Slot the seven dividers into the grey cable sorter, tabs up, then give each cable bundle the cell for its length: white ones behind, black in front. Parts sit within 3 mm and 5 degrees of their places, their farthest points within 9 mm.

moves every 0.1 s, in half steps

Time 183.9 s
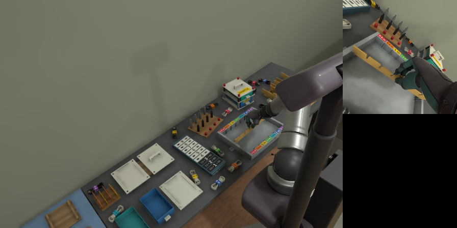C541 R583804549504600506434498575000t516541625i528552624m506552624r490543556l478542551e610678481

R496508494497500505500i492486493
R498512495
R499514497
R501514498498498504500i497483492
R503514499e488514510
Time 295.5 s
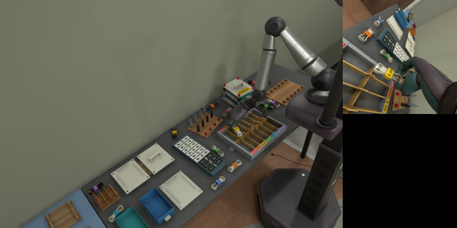C541 R554787542477593529417497445022t515529624i524567625m506566624r490543556l478542550e607660576

R557516621512488508500e594526599
R549536604510488507500
R535546570506492505500
R521546539
R510532516
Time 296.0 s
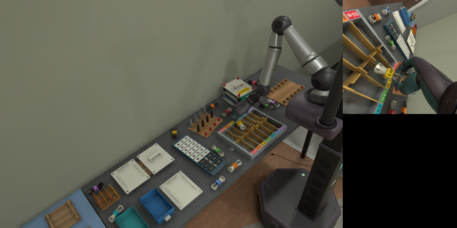C541 R561794558471590532420496439022t515529624i524567625m506566624r490543556l478542550e621668592

hold
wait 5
R501498498
hold
hold
hold
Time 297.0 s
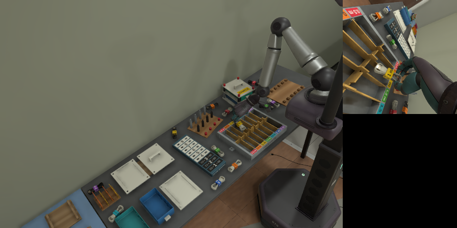C541 R561796559471590532420496440022t515529624i524567625m506566624r490543556l478542550e620670594

R502508496502498501500
R503520495
R503530495502498501500
R504536497502498501500
R503538499
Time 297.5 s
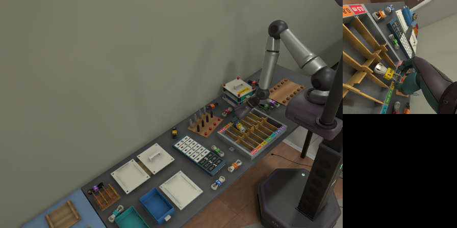C541 R561800558471590533421497439022t515529624i524567625m506566624r490543556l478542550e618674594

R503538499
R503536499
R503530499
R503520499
hold
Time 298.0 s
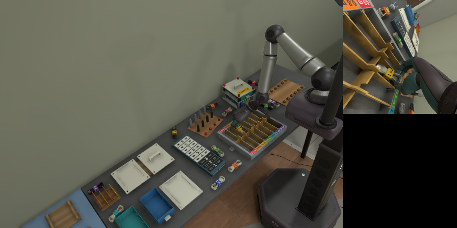C541 R561806558471590533421497438022t515529624i524567625m506566624r490543556l478542550e615681596

hold
hold
Rt501512497i499492498m500496499
Rt500504499i500497499m500499499
Rt500499500i500501500m500501500
Rt500497500i500503500m500503500
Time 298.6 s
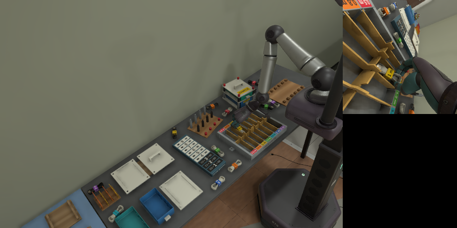C541 R561807558471590533421497438024t515528624i524567625m506567624r490543556l478542550e615681596

Rt500496500i500505500m500505500
Rt501482500i500515500m500515500r500499504l501498503
Rt501475501i501532500m500521502l501497504
Rt501468500i499531500m500528502r500498507l500498504
Rt500478499i499519499m500520501r500499504l500499502
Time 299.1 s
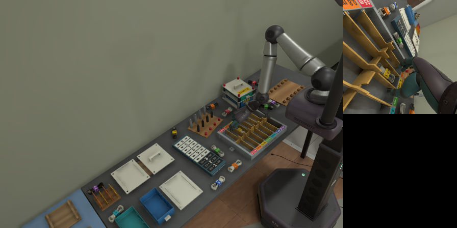C541 R562807558471590533421497438077t515502625i525598626m506590627r490541560l478540554e615681596

R503496499t500504500i499499500m500491499r500499506l501499505
R502480501498500499500t499512500i500487501m500491499
R497460496493500496500i500488500m500490499
R477446480487500494500t500508499i500490499m500488499
R451442458478498494500t500511500i500490500
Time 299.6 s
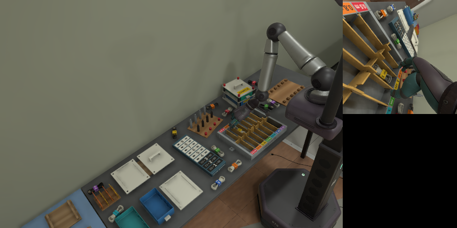C541 R561802557472591530421496439065t515506624i523589625m506584626r490540566l479539559e616677595

R424454436472498493500t500512500i500488500m500489500e493488488
R405470421468496493500t500511500i500488500e479518497
R396482412465496494500t500501500i500499500m500498500
R393488408463496493500t501510498i500496499m500494498r500500498l500501499
R393490408463498493500t500501500i500498500m500498500r499500500l500500501
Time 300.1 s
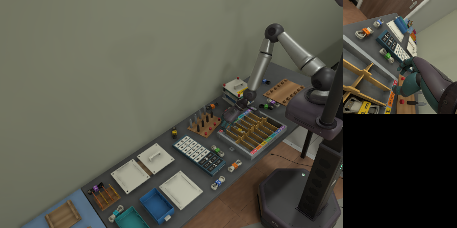C541 R543797542476597510422487438041t515519624i524578625m506572625r490540566l479539559e612679594

R393494410463498493500t501512498i500491499m500495499r500500498l500501499
R401508416465498494500t500498501i500498501m500503501r500500501l500500501
R413522427469498496500
R441534447477498498500t499495501i500502500
R466536470
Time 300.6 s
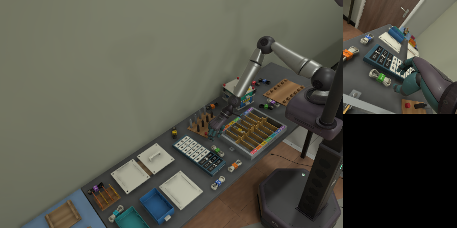C541 R524799525481597488422478441037t515521624i524573626m506573625r490540566l479539559e604696593

R486526487
R496514494
hold
hold
hold
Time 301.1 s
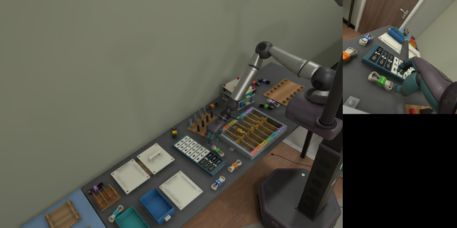C541 R522803524481597486422476442037t515521624i524573625m506573625r490540566l479539560e603702594

hold
R504514502
R504530502
R505550503
R504558500
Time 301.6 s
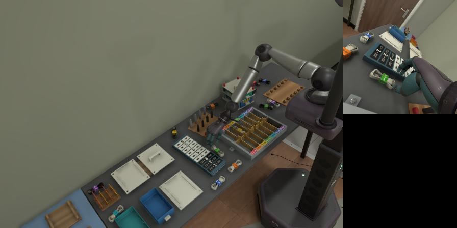C541 R522808524481597486422476442037t515521624i524573625m506573625r490540566l479539560e603706594

R504556500
R503546499
R504528500
R503514499
R503504499500500500500
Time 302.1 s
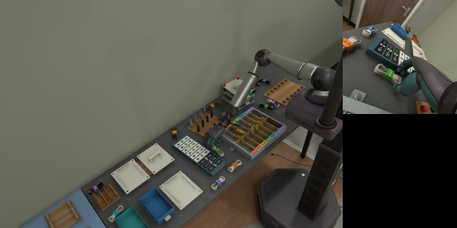C541 R523815524481597486422476442037t515521624i524573625m506573625r490540566l479539560e603714594

R503500499
hold
hold
Rt500512500i500489500m500488500
hold
Rt500506500i500490500m500494500
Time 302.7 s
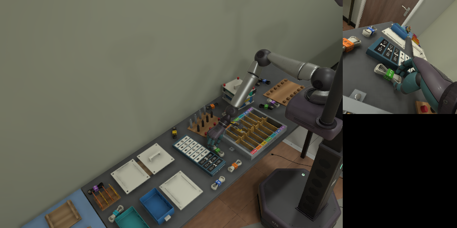C541 R523815524481597486422476442025t515526625i524566626m506566626r490540566l479539560e603715594

Rt501506498i500499499m500497498
Rt502518495i499494498m500493496r500500498l500500498
Rt503528490i498489496m500488494r500500497l501500497
R503488499t503529489i498487496m499486494
R503470499t503529489i498486495m499485494r500500497l501501497
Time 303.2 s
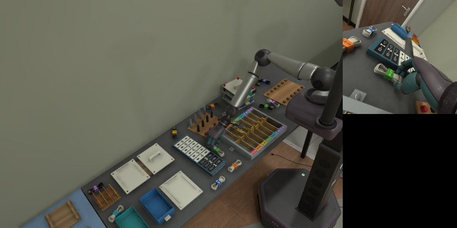C541 R523815524481597486422476442022t515528624i524566625m506566625r490540563l479539557e603714594

R502442501i498486496r500500497
R502410501l500500498
R516394512504500502500r500500497l500500498
R542394532509500504500
R571414555517502506500r500501497l500501498
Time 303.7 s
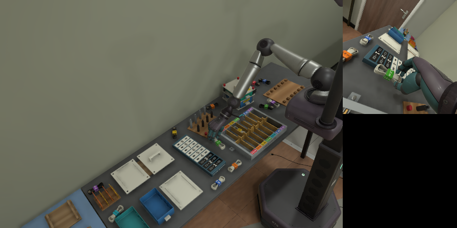C541 R526798526479597488423477441022t515528624i524566625m506565625r490540559l479540553e605698595

R594438572522502509500
R606460583526502510500e582412524
R613474588528502511500m500486495r499501498l500501499e590428526
R615478592530502512500e593438523
R617480593530502512500e597442520
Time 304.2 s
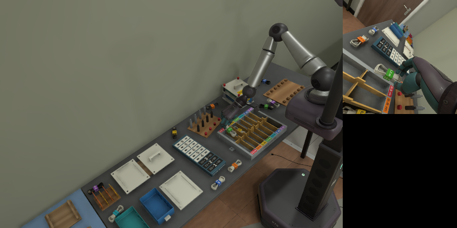C541 R546791544472596506423481439022t515528624i524566625m506565625r490542556l478541552e620680599

R616480590530502512500r500502499l500501499e602448519
R618484591530502512500e608456517
R612496586528502511500e602474519
R600518578526502510500e588502525
R578534560521502508500
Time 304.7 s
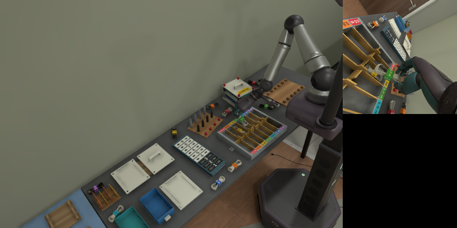C541 R566790562464590525424487437022t515528624i524566625m506565625r490543556l478542551e640673603

R547544536
R525538517
hold
hold
hold
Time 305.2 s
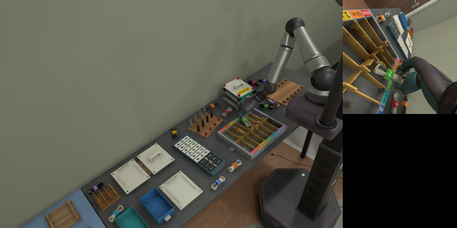C541 R571796565463589528424489436022t515528624i524566625m506565625r490543556l478542551e644679607

hold
hold
R499508497503498499500
R498518495503496499500
R498528495
R500534496
